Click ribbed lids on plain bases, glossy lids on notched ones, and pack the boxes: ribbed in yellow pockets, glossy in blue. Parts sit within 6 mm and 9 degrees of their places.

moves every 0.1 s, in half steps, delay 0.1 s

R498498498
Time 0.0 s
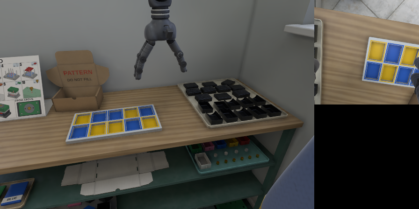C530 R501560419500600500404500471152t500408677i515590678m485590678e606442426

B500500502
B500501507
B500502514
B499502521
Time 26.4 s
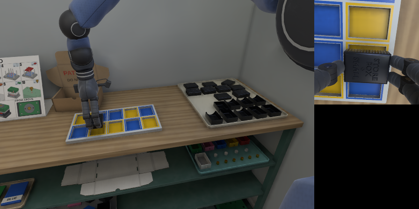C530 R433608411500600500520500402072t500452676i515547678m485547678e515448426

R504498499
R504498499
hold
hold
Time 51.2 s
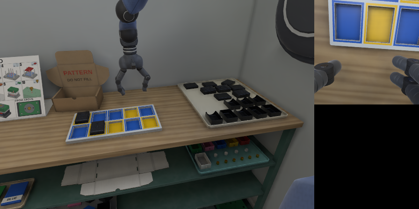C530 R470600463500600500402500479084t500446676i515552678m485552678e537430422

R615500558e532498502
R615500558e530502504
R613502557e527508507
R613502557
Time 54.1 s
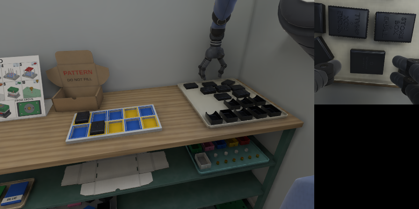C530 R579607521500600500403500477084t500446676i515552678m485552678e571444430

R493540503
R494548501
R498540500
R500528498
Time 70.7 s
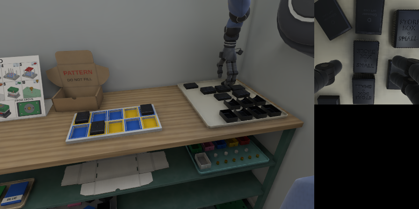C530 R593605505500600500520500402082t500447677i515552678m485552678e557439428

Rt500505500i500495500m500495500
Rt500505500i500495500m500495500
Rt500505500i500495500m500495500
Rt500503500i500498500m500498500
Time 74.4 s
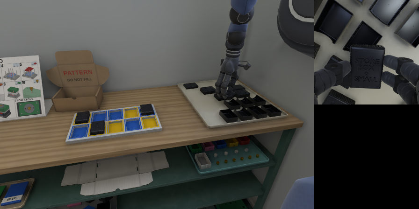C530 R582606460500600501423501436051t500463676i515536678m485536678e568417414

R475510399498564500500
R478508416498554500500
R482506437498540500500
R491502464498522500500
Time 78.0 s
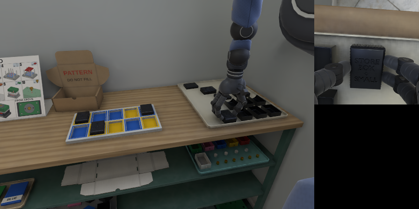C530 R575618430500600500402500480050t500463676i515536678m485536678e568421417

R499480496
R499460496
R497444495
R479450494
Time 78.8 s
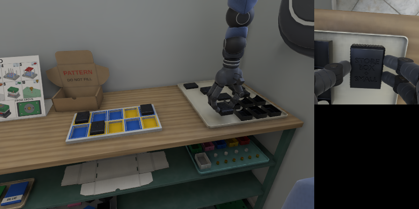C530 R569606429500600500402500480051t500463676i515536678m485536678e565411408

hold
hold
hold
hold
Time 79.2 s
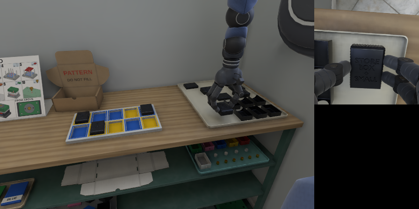C530 R569606429500600500402500480051t500463676i515536678m485536678e565410408

R500498498
hold
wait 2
R471494494
R438490492
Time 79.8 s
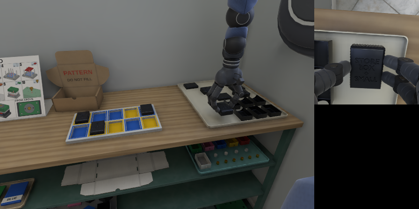C530 R569606429500600500402500480051t500463676i515536678m485536678e565410408

R406488489
R384490487
R376492488
R376494488
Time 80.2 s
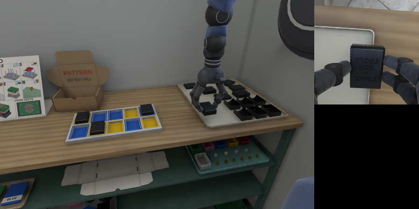C530 R548605427500600500402500480051t500463676i515536678m485536678e558409407

R376496488
R376500488
R376504488
R376506489
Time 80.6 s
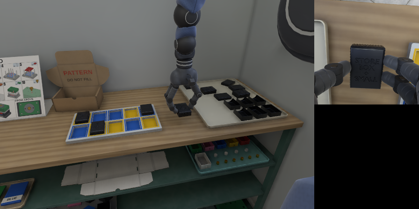C530 R521605425501600500402501480051t500463676i515536678m485536678e548410409

R376506489
R384508487
R406508489
R430506492
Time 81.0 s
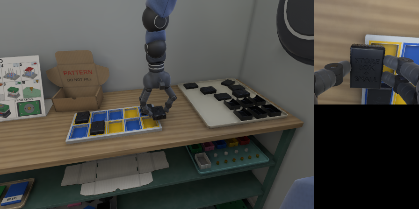C530 R495607423501600500402501480051t500463676i515536678m485536678e538417413

R464502495
hold
hold
hold
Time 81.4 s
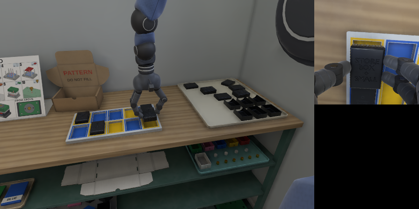C530 R488608422500600500402500480051t500463676i515536678m485536678e534420415

hold
hold
R502498500
R504498501
hold
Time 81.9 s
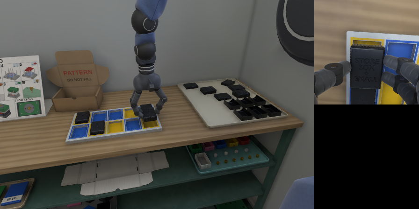C530 R487608422500600500402500480051t500463676i515536678m485536678e534420415

hold
hold
R503514496e485520511
R503530496e480532518
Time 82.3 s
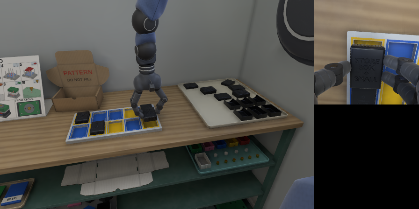C530 R488608422500600500402500480051t500463676i515536678m485536678e535420415

R502534498
R502526500
R503518496
R503510496
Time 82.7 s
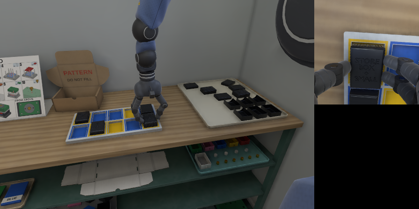C530 R488615422500600500402500480051t500463676i515536678m485536678e532426418

hold
R502500498
R502498498
hold
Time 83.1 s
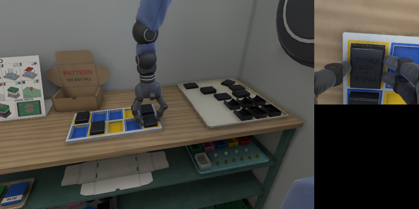C530 R488617422500600500402500480051t500463676i515536678m485536678e531428419

hold
hold
hold
R503496496
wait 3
Rt500513497i500489498m500489498
R502498498t500499500i500499500m500499500
Rt500499500i500501500m500501500
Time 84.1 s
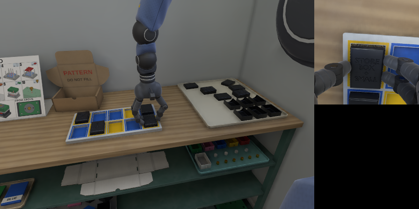C530 R488616422500600500402500480051t500463676i515536678m485536678e531428419

R502496498t500498500i500503500m500503500
R502490498t500498500i500504500m500504500
R500484498t500493500i500509500m500508500
R500472498t500485500i500514500m500514500
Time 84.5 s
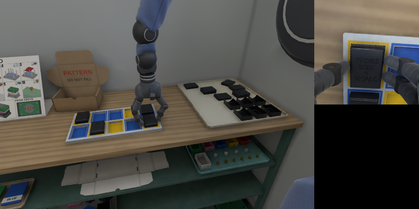C530 R488616422500600500402500480057t500460676i515539678m485539678e531427419

R504460501t500488500
R517450507
R534446515
R564452529
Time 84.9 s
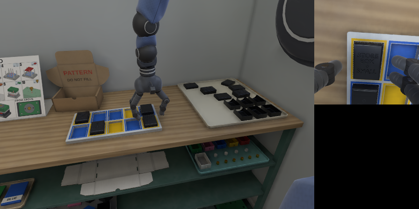C530 R489609423500600500402500480082t500447676i515552678m485552678e534421415

R591462543e540462475
R604472551500498500500e538472481
R609482554e539484489
R609490554500498500500e537494497
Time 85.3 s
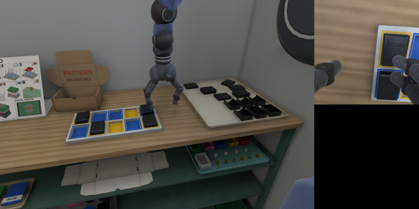C530 R506601431500600500402500479084t500446676i515553678m485553678e544411409

R609492556e534498503
R609494554e531504506
R609496554e529510510
R609498554500498498500
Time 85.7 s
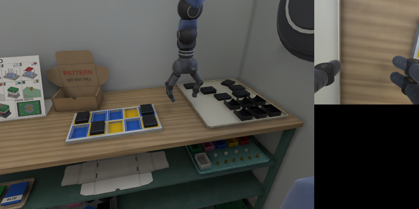C530 R530599444499600500402499478084t500446676i515553678m485553678e553409407

R609500554
R608502554
R608502554
R608504552500498500500
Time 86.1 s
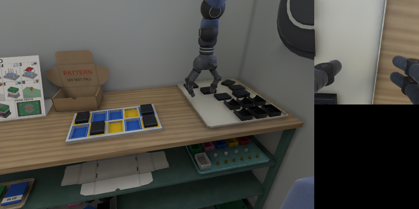C530 R553600456500600500403500477084t500446676i515553678m485553678e560411409

R610504552
R610506552502498498500
R608506552
R606506554
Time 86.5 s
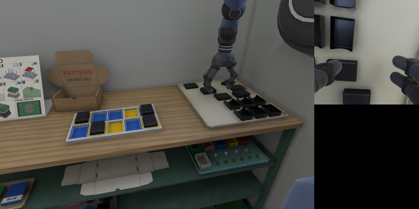C530 R577602468499600499403499476084t500446676i515553678m485553678e569416413

R606506554
R604508551500498498500
R600508549e533552529
R582504541e528546524
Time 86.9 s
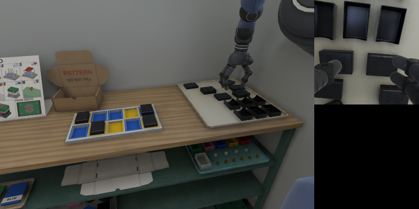C530 R601604480499600499403499475084t500446676i515553678m485553678e578424417

R559502530502500498500e523538519
R532498514
hold
hold
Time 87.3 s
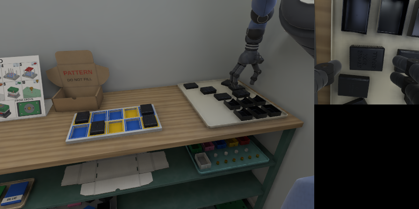C530 R614606487499600499403499475084t500446676i515553678m485553678e584430420

hold
R498498498
hold
R496498497
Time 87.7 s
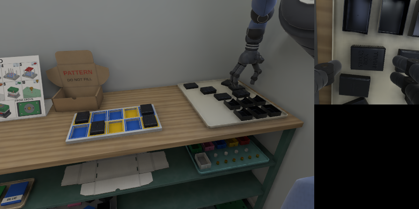C530 R614605487500600500403500475084t500446676i515553678m485553678e583430420

hold
R496496497
hold
hold
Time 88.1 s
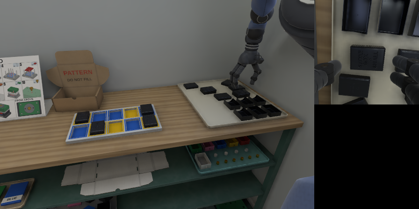C530 R614605487500600500403500475084t500446676i515553678m485553678e583430420

R498498498
R498514498
R496540499
R496552499500498500500
R498544500
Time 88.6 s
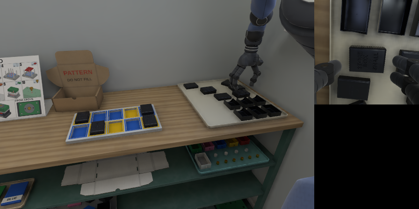C530 R614610487500600500403500475084t500446676i515553678m485553678e584433422

R500526498
R499514496
R499504496
R498500498
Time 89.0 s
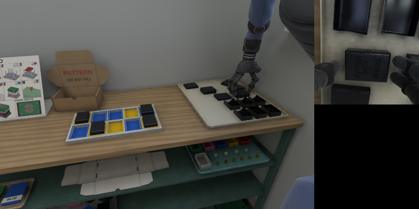C530 R614617488500600500403500474084t500446676i515553678m485553678e585438424

hold
hold
hold
R498498498t500505501i500495500m500495500
hold
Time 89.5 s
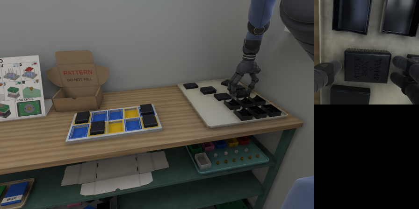C530 R614618488500600500403500474084t500446676i515553678m485553678e585439425

R499498496t500505500i500495500m500495500
R499498496t500505500i500495500m500495500
Rt500501500i500499500m500499500
R498494498t500510499i500492499m500492499
R498484498t500520496i500485498m500485498
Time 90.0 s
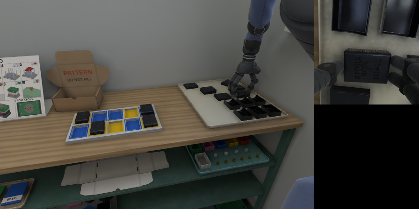C530 R614618487500600500403500474075t500451677i515548678m485548678e585439425

R500472498t500528494i500479497m500479497
R500462498
R499456496500498500500t500527494i500478496m500478496
R495460483500482500500
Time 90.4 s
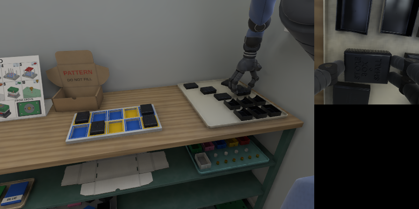C530 R614614488500600500403500474072t500453676i515547678m485547678e585436423

R494466466500464500500e464482497
R493476444500448500500e451484500
R490486427500438500500
R489494420500432500500
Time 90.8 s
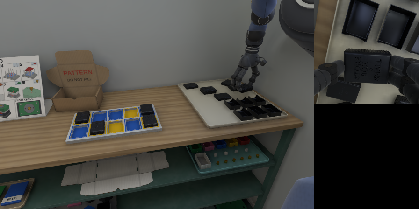C530 R613607481500600500413500451072t500453676i515547678m485547678e577429420

R490498418500432500500
R491500421498434500500
R491502421498434502500
R489502420500432502500
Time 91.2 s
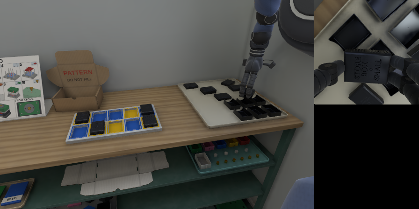C530 R611607464500600500447501415072t500453676i515547678m485547678e566426420

R490504418500432500500
R490504418500434500500
R489504424498436500500
R492502437498446500500
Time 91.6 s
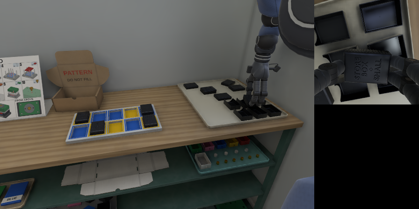C530 R609608447500600501495501400072t500453676i515547678m485547678e557426421

R493500452500460500500
R497498473500478500500
hold
R500498498
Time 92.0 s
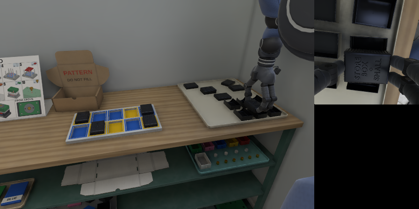C530 R608609437500600501526500403072t500453676i515547678m485547678e553427421

hold
R500498498
R509500496510502492500
R518502493520502484500
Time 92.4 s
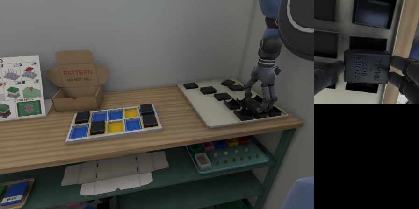C530 R608609437500600500526500403072t500453676i515547678m485547678e553427421

R518502491520502484500
R511504494515500489500
R505508497
R502508498
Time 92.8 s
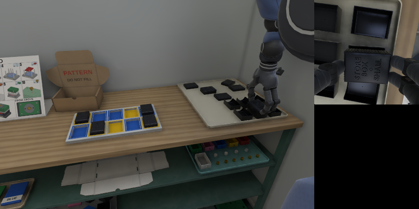C530 R612610436510599512526510404072t500453676i515547678m485547678e550428422

R506504499
R510500500
hold
R504498499499500504500
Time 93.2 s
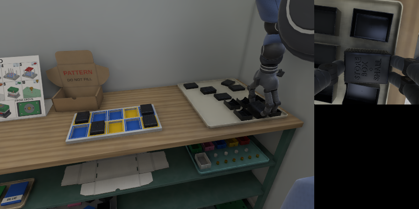C530 R613612437511599513526510404072t500453676i515547678m485547678e550430423

R502498498499500506500
R502498500499500506500
R500498498499500506500
R502498498499500504500
